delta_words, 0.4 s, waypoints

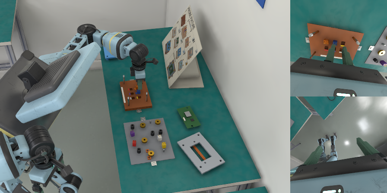R -287 990 620, 0 100 0, -29 0 -96, 110. L -23 1254 1365, 1 100 0, 12 0 -99, 23. Base. Camera 1337, 0 70 72, 100 0 0

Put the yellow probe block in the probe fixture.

R right 0 L right 23 up 25 near 68 cw 17 open 3
